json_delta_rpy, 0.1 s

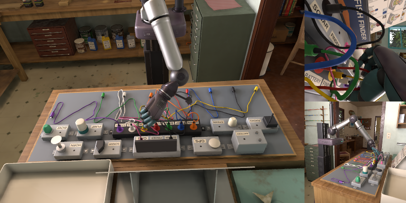R 675 -52 999, -10 -70 -71, 98 -18 4, 16, tips 18 25 107, 18 68 108, 6 43 74, -10 41 64, -21 40 58. Base. Camera 1318 31 1708, -73 -5 -68, 0 100 -6

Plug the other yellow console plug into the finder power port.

{"arm": {"position": {"x": 0.3, "y": -0.3, "z": 0.0}}}
